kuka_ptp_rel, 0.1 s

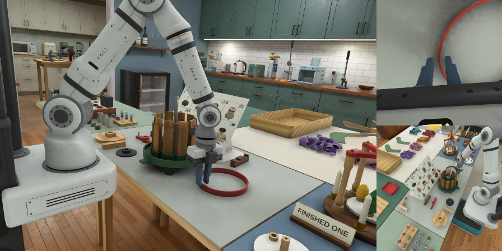R joints 37 29 126 1 26 -119, 396 -248 31, 0 1 -100, 99 -15 0, 20. Torso joints 409. Base. Camera -151 -797 428, 63 73 -26, 77 -63 7

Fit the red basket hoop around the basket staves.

PTP_REL {A1 -0.01, A2 0.26, A3 -0.01, A4 0.01, A5 -0.25, A6 0.00}
GRIP(0.0)
